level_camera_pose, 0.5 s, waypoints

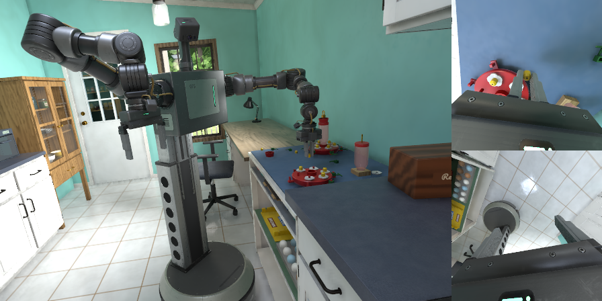R -251 171 749, 0 100 0, -61 0 -79, 110. L 373 377 1226, -1 100 0, 97 0 23, 16. Base. Camera 481, -2 25 97, 100 10 0
R437543437500600500439500421110 L593594556499600500597500523016 B500500500

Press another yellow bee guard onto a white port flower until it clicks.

L593598540500600500597500523000
